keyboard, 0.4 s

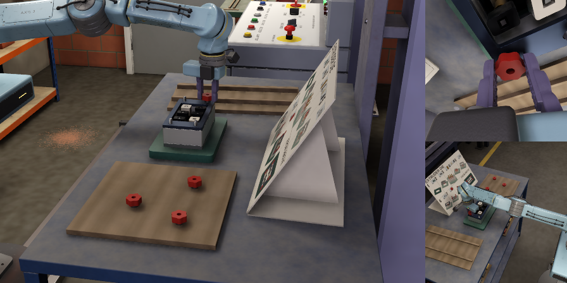R 1 515 1369, 0 100 0, -91 0 42, 29. Base. Camera 615, 0 43 90, 100 0 0

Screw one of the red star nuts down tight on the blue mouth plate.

> a9 f1 s7 e47 x29
